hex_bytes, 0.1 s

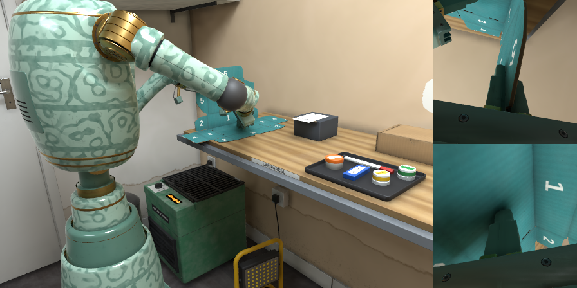R 79 361 1332, -9 69 72, -41 -69 60, 0. L -43 224 1353, 72 51 48, -56 2 83, 2. Base. Camera 396, -2 31 95, 100 5 0

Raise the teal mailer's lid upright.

800800800800800800FFF80B72E7FF73D7F8947FFF800800800
